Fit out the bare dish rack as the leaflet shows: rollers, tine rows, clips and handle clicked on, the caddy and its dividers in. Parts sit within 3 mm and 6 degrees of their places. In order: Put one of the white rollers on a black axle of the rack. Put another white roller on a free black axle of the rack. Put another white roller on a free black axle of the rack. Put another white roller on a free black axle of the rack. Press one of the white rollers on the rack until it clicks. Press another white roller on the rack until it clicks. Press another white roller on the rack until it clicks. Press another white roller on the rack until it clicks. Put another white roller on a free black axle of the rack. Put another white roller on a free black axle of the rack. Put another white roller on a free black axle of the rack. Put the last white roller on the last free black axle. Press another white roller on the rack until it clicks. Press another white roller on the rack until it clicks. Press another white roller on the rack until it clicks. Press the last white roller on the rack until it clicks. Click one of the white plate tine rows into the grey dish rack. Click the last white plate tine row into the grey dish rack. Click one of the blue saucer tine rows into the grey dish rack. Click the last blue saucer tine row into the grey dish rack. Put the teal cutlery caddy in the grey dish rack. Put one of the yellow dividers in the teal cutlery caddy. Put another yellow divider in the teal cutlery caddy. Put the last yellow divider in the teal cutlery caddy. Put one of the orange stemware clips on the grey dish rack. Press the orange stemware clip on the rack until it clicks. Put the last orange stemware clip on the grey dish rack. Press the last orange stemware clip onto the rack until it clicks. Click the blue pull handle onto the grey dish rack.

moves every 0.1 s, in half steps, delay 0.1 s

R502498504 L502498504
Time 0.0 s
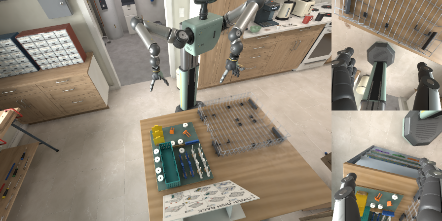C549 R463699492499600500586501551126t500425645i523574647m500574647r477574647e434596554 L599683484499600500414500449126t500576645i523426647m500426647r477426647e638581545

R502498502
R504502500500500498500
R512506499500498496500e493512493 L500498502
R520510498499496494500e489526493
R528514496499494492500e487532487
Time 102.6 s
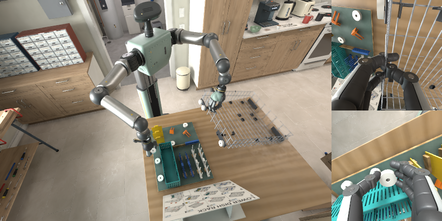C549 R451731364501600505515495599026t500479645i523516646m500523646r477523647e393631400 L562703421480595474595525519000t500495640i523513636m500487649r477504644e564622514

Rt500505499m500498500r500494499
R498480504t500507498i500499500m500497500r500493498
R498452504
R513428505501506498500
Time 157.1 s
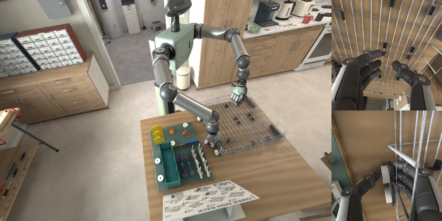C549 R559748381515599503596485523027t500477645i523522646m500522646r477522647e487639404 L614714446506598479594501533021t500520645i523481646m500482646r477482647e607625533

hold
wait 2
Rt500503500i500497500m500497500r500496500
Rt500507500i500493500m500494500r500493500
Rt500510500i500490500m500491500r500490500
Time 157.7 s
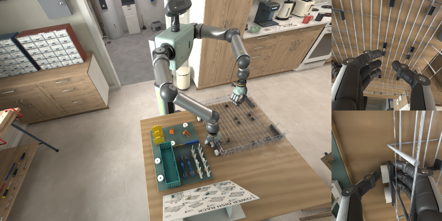C549 R559748381515599503596484523023t500479645i523520647m500520646r477520647e488639404 L614714446506598479594501533021t500520645i523481646m500482646r477482647e607625533

Rt500505500i500499500m500501500r500499500
Rt500504498i500498499m500499499r500497498
Rt500519491i500491496m500491496r500490495
Rt500531482i500481492m500481493r500481492
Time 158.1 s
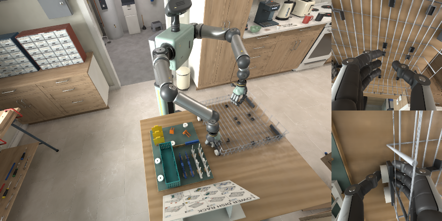C549 R559748381515599503596484523019t500482645i523518647m500519646r477519647e488639404 L614714446506598479594501533021t500520645i523481646m500482646r477482647e607625533

Rt500536476i500478490m500478491r500477490
Rt500535478
Rt500535478
Ri500479492
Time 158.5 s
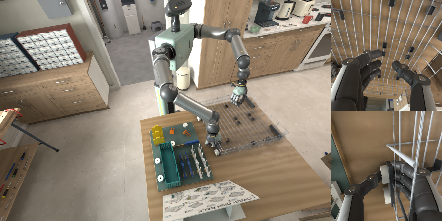C549 R559748381516599503596484523015t500484644i523516646m500517646r477517646e487639404 L614714446506598479594501533021t500520645i523481646m500482646r477482647e607625533

hold
Rt500527485i500484494m500484494r500483494
Rt500510496i500494498m500495498r500494498
Rt500499500i500501500m500501500r500501500
hold
R498492503
R497476512t500500499i500500499m500501500r500500499
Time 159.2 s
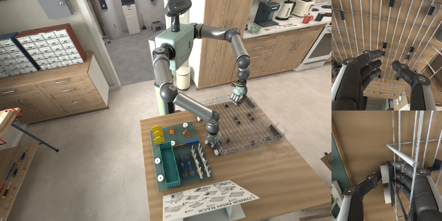C549 R559748381515599503596484523019t500482644i523519646m500519646r477519646e487639404 L614714446506598479594501533021t500520645i523481646m500482646r477482647e607625533

R493460528t500498500i500502500m500502500r500502500
R485468565r500502500
R475488601
R472498616t500498500e469496498
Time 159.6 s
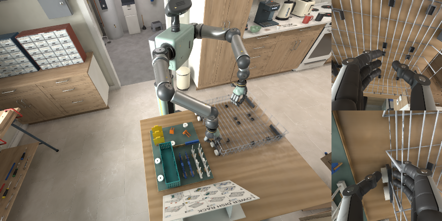C549 R557743390515599503596484523023t500480644i523520646m500520646r477520646e480636403 L614714446506598479594501533021t500520645i523481646m500482646r477482647e607625533

R471500620t500497500i500501500m500501500
R473500621r500501500
R471502620i500501500
R472500616
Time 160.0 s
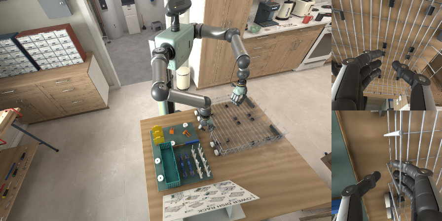C549 R551743416515599502596484523026t500478644i523521646m500521646r477521646e475637403 L615714446506598479594501533021t500520645i523481646m500482646r477482647e607625533

R472500616
R476500600e521506500
R482498578
R489498547
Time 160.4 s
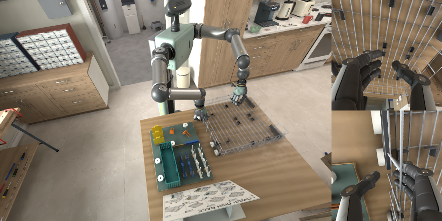C549 R546743438516599503596484523027t500477644i523521646m500521646r477522646e477638403 L614714446506598479594501533021t500520645i523481646m500482646r477482647e607625533

hold
hold
R499498502
R498500503
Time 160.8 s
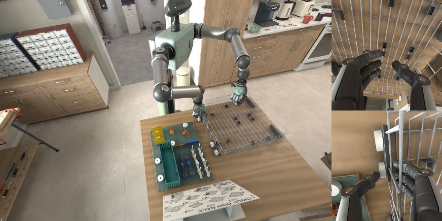C549 R545743442516599503596484523027t500477644i523521646m500521646r477522646e478639403 L614714446506598479594501533021t500520645i523481646m500482646r477482647e607625533

R496502502501498503500
R495506501500498504500
R495512501500500504500
R496518502
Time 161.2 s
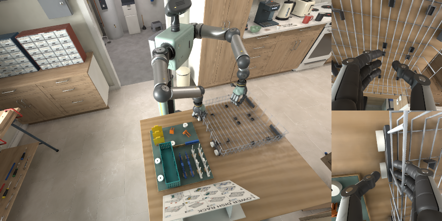C549 R544745442513599503596486524027t500477644i523521646m500521646r477522646e479639404 L614714446506598479594501533021t500520645i523481646m500482646r477482647e607625533

R499512502
Rt500499501
hold
R498498503
hold
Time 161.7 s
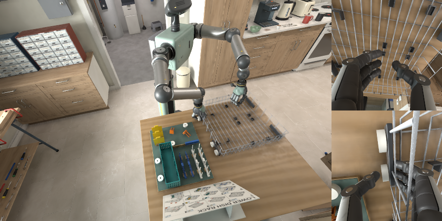C549 R544747442513599503596487523028t500476645i523522646m500522646r477522646e479640404 L614714446506598479594501533021t500520645i523481646m500482646r477482647e607625533

hold
Ri500500501m500500501
R498500503
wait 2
Rr500500501
hold
Rt500504499i500495499m500495499r500501500
R499496502t500508500i500493500m500492500
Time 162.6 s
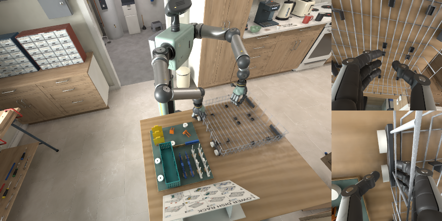C549 R544747442513599503596487523028t500476645i523522647m500522647r477523647e479640404 L614714446506598479594501533021t500520645i523481646m500482646r477482647e607625533

Rt500511500i500498500m500499500
Rt500508497i500495498m500495498r500494499
Rt500518490i500487494m500488494r500486496
Rt500529481i500479491m500479491r500480493
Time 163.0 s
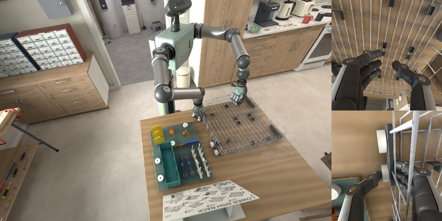C549 R544747442513599503596487523020t500483645i523521647m500521647r477521646e479640404 L615714446506598479594501533021t500520645i523481646m500482646r477482647e607625533

R498498503t500532479i500477490m500477490r500480492
Rt500532480i500476491m500476491r500479492
R498496503m500477491
Ri500477491
hold
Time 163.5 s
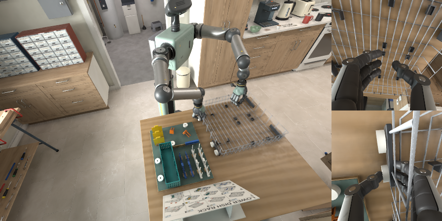C549 R544747442513599503596487523015t500485643i523518647m500518646r477519646e479640404 L614714446506598479594501533021t500520645i523481646m500482646r477482647e607625533

hold
Rt500517492i500488496m500488496r500489497
R498494503t500499500i500499500m500499500r500499500
R498496503i500501500m500501500r500501500
R497494505
R496478511501500503500t500500499i500501499m500501499r500501499
R493464524500500507500
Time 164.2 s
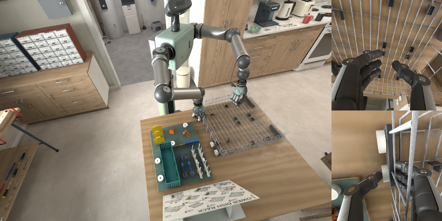C549 R544746442513599503596487523020t500483643i523521647m500521647r477521646e480640404 L614714446506598479594501533021t500520645i523481646m500482646r477482647e607625533

R488474556503498515500t500496500i500503500m500503500r500503500
R485498581505498524500m500503500r500503500e591502511
R488524567505500519500t500495501e580512514
R493536535501500510500t500495501i500502500r500501500e546524513
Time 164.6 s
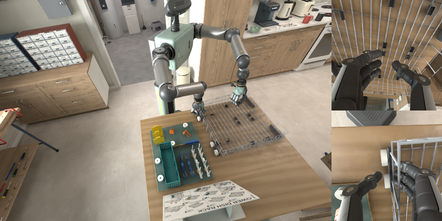C549 R541744454501600506597498524025t500480643i523523647m500523646r477523646e494640405 L614714446506598479594501533021t500520645i523481646m500482646r477482647e607625533

R495526513t500495501r500500501e518518506
Rt500496501r500500501
R499498502500500500500t500497501
hold
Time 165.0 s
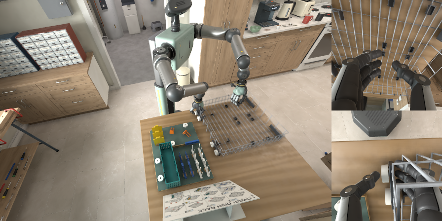C549 R540748457498600507597500524031t500476644i523525647m500524646r477524647e496642406 L614714445506598479594501533021t500520645i523481646m500482646r477482647e607625533

Rt500500501i500498500m500499500r500498500
R503498502t500504500i500494500m500495500r500495500
R503496502t500508500i500491500m500492500r500492500
Rt500511500i500489500m500490500r500490500
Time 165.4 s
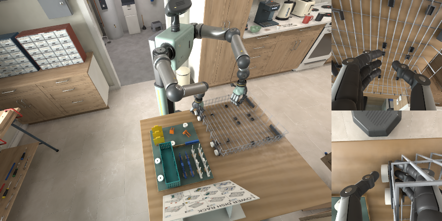C549 R541748457498600507597501524028t500476645i523521647m500522646r477521647e496642406 L615714446506598479594501533021t500520645i523481646m500482646r477482647e607625533

Rt500503499i500498499m500499499r500498499
Rt500513494i500493497m500494498r500493497
Rt500527485i500486493m500487494r500486493
Rt500535478i500479491m500480492r500480491
